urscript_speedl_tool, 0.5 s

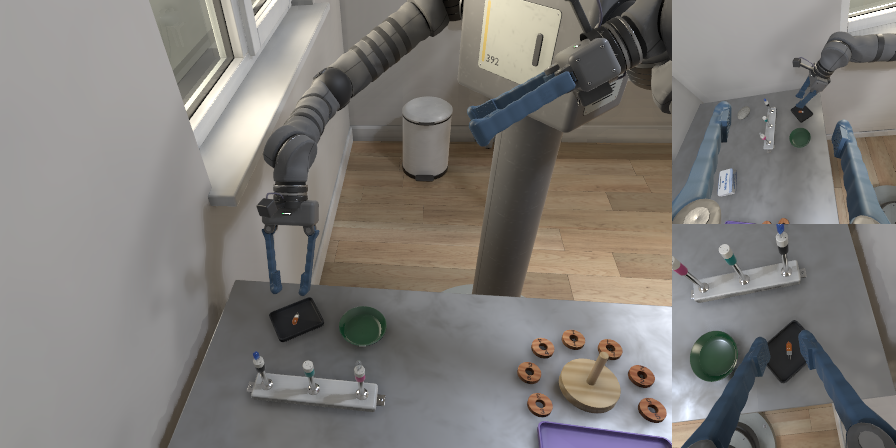R -150 683 592, -9 81 -57, -99 1 16, 38. L 162 346 566, -87 50 -2, 20 38 90, 124. Camera 1583, -6 67 74, 100 9 0

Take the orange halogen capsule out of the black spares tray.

speedl(in_tool([-0.018, 0.003, 0.067, -0.06, -0.12, 0.11]), a=5) # right
rq_move(178) # right
speedl(in_tool([0.000, 0.000, 0.000, 0.00, 0.00, 0.00]), a=5) # left
rq_move(0) # left
